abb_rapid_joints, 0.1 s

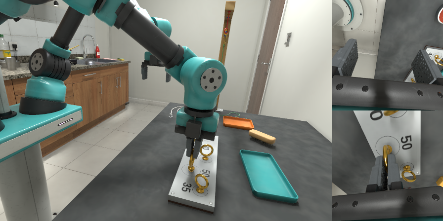R joints -17 58 76 -23 55 -53, 739 -69 82, 0 0 -100, 100 -9 -1, 6. L joints -9 20 120 -28 47 -60, 519 262 200, 0 0 -100, 100 1 0, 94. Camera 773 -498 331, -24 91 -33, 96 28 6
T_ROB_R: MoveAbsJ [-17.0,57.7,75.9,-23.2,55.0,-53.2], vmax, fine, tool0;
T_ROB_R: g_MoveTo 6.1;
T_ROB_L: MoveAbsJ [-8.6,20.5,119.8,-28.0,46.5,-60.4], vmax, fine, tool0;
T_ROB_L: g_MoveTo 94.0;

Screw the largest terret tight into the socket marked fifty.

T_ROB_R: MoveAbsJ [-17.1,57.9,75.5,-23.0,55.3,-27.1], vmax, fine, tool0;
T_ROB_R: g_MoveTo 0.7;
